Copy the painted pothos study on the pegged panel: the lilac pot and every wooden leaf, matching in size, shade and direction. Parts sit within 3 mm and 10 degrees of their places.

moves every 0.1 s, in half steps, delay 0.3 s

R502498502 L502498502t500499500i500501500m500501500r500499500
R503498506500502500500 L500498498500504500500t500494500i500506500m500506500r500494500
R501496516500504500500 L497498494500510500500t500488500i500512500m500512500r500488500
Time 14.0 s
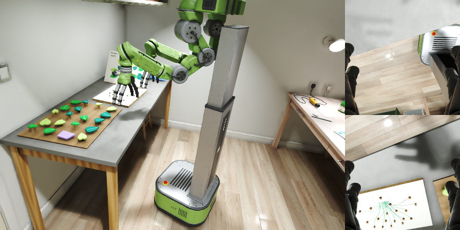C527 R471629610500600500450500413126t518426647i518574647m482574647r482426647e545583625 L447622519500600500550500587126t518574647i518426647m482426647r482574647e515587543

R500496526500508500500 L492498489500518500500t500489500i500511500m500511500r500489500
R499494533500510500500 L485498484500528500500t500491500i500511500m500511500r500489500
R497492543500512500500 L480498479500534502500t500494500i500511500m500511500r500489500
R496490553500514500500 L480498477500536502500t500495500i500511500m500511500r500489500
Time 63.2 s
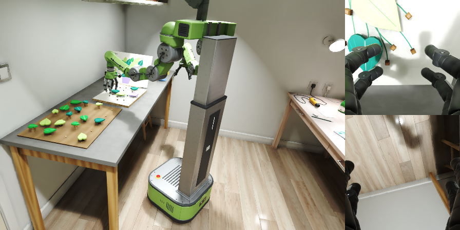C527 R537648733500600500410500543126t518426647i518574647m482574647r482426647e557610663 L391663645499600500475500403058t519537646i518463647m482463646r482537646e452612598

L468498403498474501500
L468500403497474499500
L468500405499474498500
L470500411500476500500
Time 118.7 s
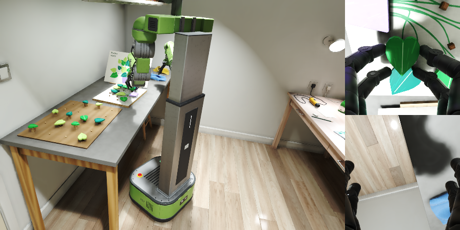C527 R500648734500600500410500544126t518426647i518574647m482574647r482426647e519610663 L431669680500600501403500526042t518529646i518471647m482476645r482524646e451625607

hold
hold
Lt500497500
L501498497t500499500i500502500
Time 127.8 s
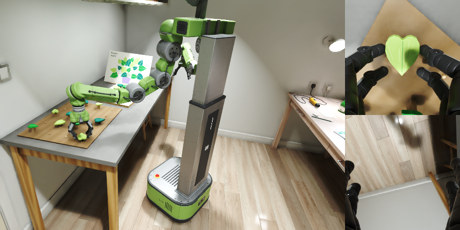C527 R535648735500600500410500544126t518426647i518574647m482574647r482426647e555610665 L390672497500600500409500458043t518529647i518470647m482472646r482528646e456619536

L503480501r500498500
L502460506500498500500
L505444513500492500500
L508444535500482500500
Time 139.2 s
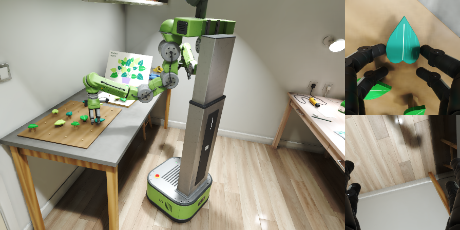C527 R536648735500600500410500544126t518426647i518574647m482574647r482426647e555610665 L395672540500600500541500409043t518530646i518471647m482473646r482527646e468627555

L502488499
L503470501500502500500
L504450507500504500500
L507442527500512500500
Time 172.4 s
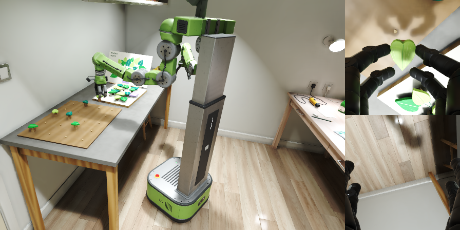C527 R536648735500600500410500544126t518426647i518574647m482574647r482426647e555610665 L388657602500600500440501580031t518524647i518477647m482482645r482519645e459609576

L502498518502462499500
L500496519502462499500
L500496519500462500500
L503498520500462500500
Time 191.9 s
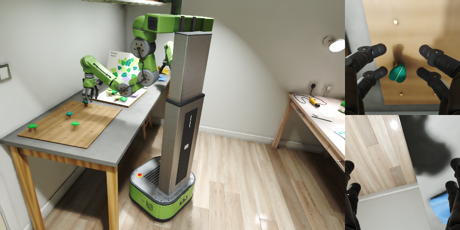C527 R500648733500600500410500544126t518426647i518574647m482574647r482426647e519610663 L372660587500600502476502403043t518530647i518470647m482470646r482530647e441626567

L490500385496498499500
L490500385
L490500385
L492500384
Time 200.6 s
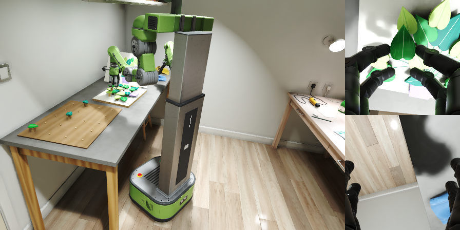C527 R500648734500600500410500544126t518426647i518574647m482574647r482426647e519610663 L403653647500600499510501599031t518524647i518476646m482482646r482519645e446607585

L539500539502538499500
L539506539502536499500
L538518536502534499500
L534526531502530499500
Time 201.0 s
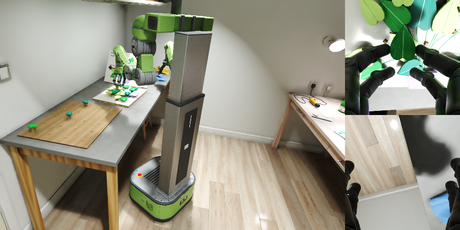C527 R500648734500600500410500544126t518426647i518574647m482574647r482426647e519610663 L411653656500600499538500593031t518524647i518476646m482482646r482519645e447606590

L521530518502520499500
L511528507503510501500
L504518499
hold
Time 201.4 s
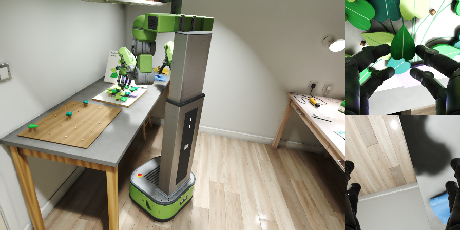C527 R500648734500600500410500544126t518426647i518574647m482574647r482426647e519610663 L418658663500600500557500582031t518524647i518476646m482482646r482519645e449607593

hold
hold
hold
hold
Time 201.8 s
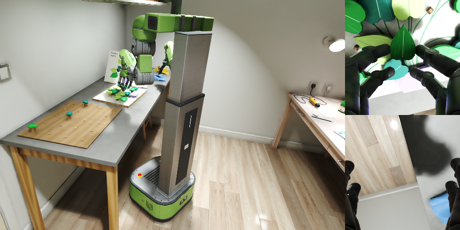C527 R500648734500600500410500544126t518426647i518574647m482574647r482426647e519610663 L418661663500600500558500582031t518524647i518476646m482482646r482519645e449609593

hold
L499498496
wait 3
L501506497
L504514499501498497500
L501516497
L499512498
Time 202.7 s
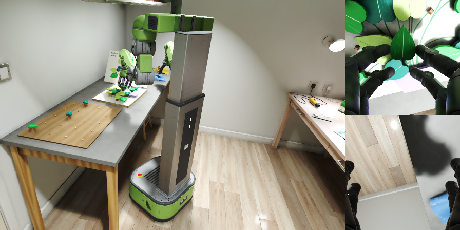C527 R500648734500600500410500544126t518426647i518574647m482574647r482426647e519610663 L418661663500600500558500582031t518524647i518476646m482482646r482519645e449609592

L501508497
L501510497
L501512496
L501510497
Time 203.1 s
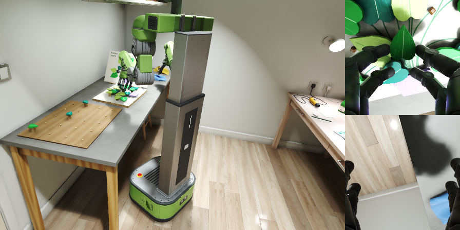C527 R500648734500600500410500544126t518426647i518574647m482574647r482426647e519610663 L418664663501600501557499582031t518524647i518476646m482482646r482519645e449611592

L501506497
hold
hold
L499500498t500498499i500503500
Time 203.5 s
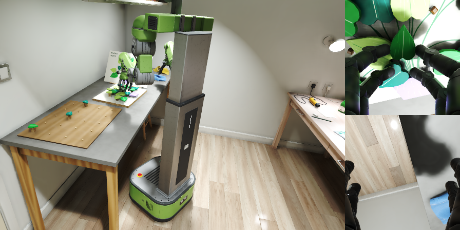C527 R500648734500600500410500544126t518426647i518574647m482574647r482426647e519610663 L419666663501600501557499582031t518524647i518476646m482482645r482519645e449612592

L499498498t500499500i500501500
Lt500501500i500499500m500499500r500501500
Lt500502500i500499500m500498500r500502500
L501496496t500503500i500498500m500497500r500503500
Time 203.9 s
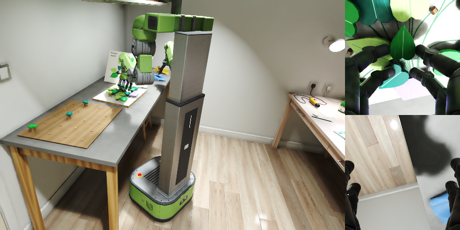C527 R500648734500600500410500544126t518426647i518574647m482574647r482426647e519610663 L418666663501600501557499582032t518524647i518476647m482482645r482519645e449611592

L501494496t500503500i500497500m500496500r500504500
L501488497t500503500i500497500m500493501r500506501
L499482496t500501500i500499500
L490478484500498500500t500502500i500498500m500493501r500506501
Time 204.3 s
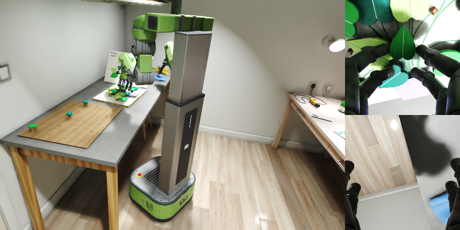C527 R500648734500600500410500544126t518426647i518574647m482574647r482426647e519610663 L419666663501600501557499582036t518526647i518474647m482480645r482521645e449611592

L478478467500496500500
L459482442500492500500r500503500
L445492421500490500500r500502500
L437498410498488501500m500499500
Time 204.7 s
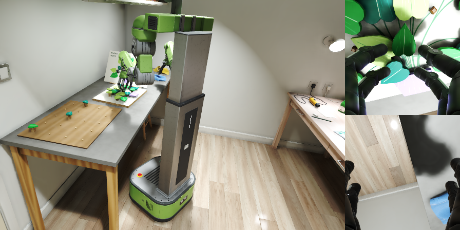C527 R500648734500600500410500544126t518426647i518574647m482574647r482426647e519610663 L417662661501600501556499583041t518529647i518471647m482473646r482527647e449610590

L434498406498488501500
L435498408498488501500
L436500408498486501500e496510465
L438502407498486501500e496510470
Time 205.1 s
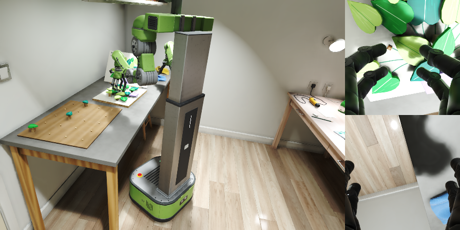C527 R500648733500600500410500544126t518426647i518574647m482574647r482426647e519610663 L405660645501600501550499587043t518530647i518470647m482471647r482530647e449610580

L438500405498488501500e492510475
L436498406498488501500e488506479
L438502405498486501500
L438500405498486501500
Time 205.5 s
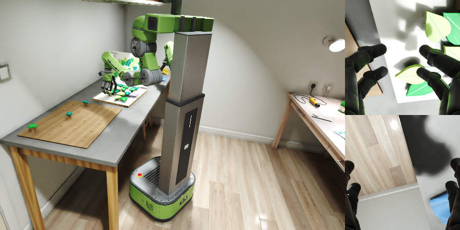C527 R500648734500600500410500544126t518426647i518574647m482574647r482426647e519610663 L392660625501600501541498591043t518530647i518470647m482470647r482530647e448612573

L441500404498488501500
L441498404498488501500
L441500404498488501500
L441500404499488503500
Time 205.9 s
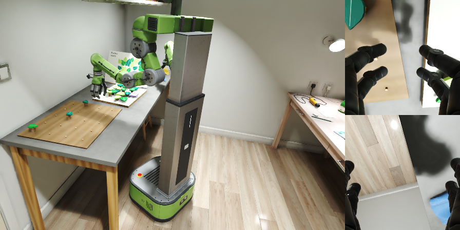C527 R500648734500600500410500544126t518426647i518574647m482574647r482426647e519610663 L379660606501600501532498595043t518530647i518470647m482470647r482530647e445612569

L443500403498486501500
L445498403498482501500
L445498403498478501500
L447500402499476503500
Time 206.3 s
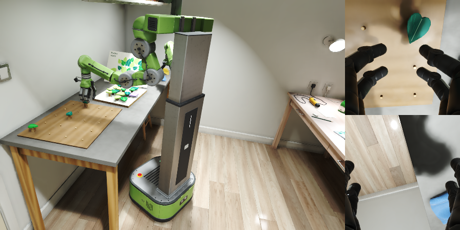C527 R500648734500600500410500544126t518426647i518574647m482574647r482426647e519610663 L366661585501600501523498597043t518530647i518470647m482470647r482530647e438611566

L447500402499478503500
L447498402498480501500
L447498402498482501500
L447498402499484503500
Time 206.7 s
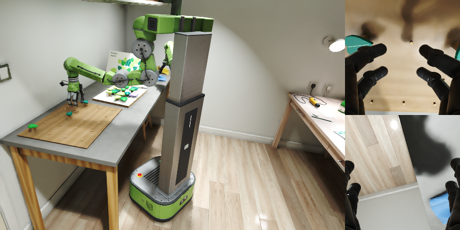C527 R500648733500600500410500544126t518426647i518574647m482574647r482426647e519610663 L355661564501600501508499600043t518530647i518470647m482470647r482530647e429609560

L447498402499488503500
L447498402
L448498404497496503500
L450498403
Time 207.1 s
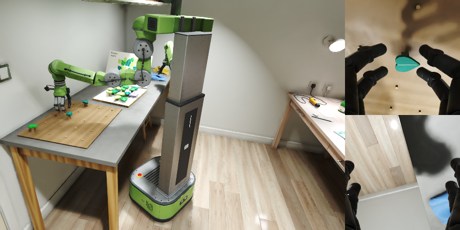C527 R500648733500600500410500544126t518426647i518574647m482574647r482426647e519610663 L343661543501600501495499600043t518530647i518470647m482470647r482530647e417606552

L450498403
L452500409499496503500
L457504419499492503500t500499500i500501500r500499500
L471510447499494503500m500501500
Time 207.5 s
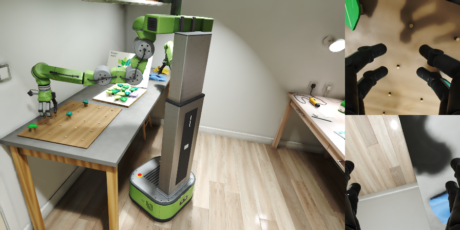C527 R500648733500600500410500544126t518426647i518574647m482574647r482426647e519610663 L332661523501600500492500600043t518530647i518470647m482470647r482530647e404599542

L483512470499496503500
L494508489r500499500
hold
hold
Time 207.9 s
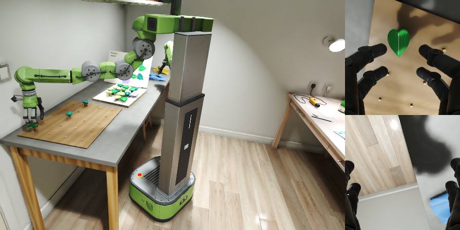C527 R500647733500600500410500544126t518426647i518574647m482574647r482426647e519610663 L324663508501600501488499599042t518529647i518471647m482471647r482529647e395592534

hold
hold
hold
L503498503
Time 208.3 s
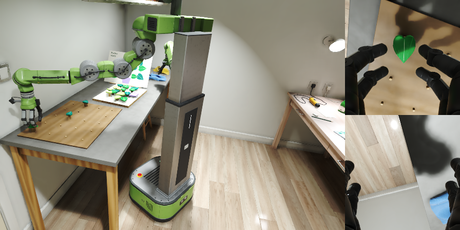C527 R500648733500600500410500544126t518426647i518574647m482574647r482426647e519610663 L324664507500600500488500599042t518529647i518471647m482471647r482529647e395592534

hold
hold
hold
L504504501
L504510501
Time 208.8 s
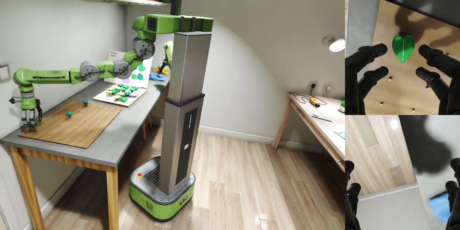C527 R500648733500600500410500544126t518426647i518574647m482574647r482426647e519610663 L324664507500600500488500599042t518529647i518471647m482471647r482529647e396593534

L503518501
L503520501t500496500i500503500m500503500r500497500
L503516501t500494500i500506500m500505500r500495500
L502508499t500494500m500505500r500495500
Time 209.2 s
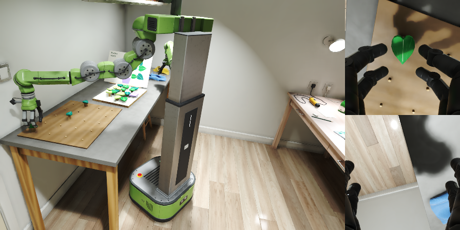C527 R500648733500600500410500544126t518426647i518574647m482574647r482426647e519610663 L324666507500600500488500599042t518529647i518471647m482471647r482529647e395594534

L502502499i500504500m500505500r500496500
L504500501t500496499i500505499m500504499r500496499
Li500506498m500503499
Lt500495498i500508498m500504499r500496499
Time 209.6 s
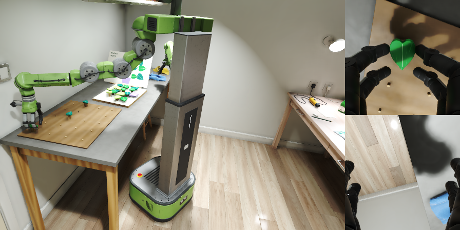C527 R500648733500600500410500544126t518426647i518574647m482574647r482426647e519610663 L324669507500600500488500599032t518524647i518475647m482476647r482523647e395594534

L503496501i500507498
L503490501
L503480501t500495499
L504458505500498500500
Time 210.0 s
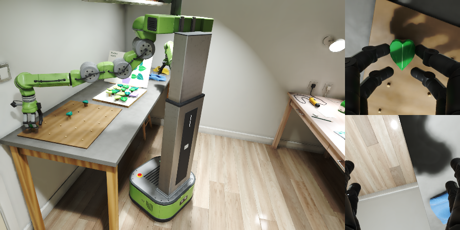C527 R500648733500600500410500544126t518426647i518574647m482574647r482426647e519610663 L324669507500600500488500599031t518523647i518476647m482481646r482520646e395595534

L508438512500494500500
L516432535500486500500
L527440560500476500500
L532462580500468500500
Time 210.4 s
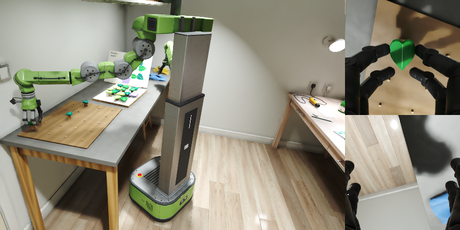C527 R500648733500600500410500544126t518426647i518574647m482574647r482426647e519610663 L324661509500600500486500599031t518523647i518476647m482481645r482519645e397593535

L534482588499464498500
L538496591501462497500
L538500591501460497500
L538500591501460497500
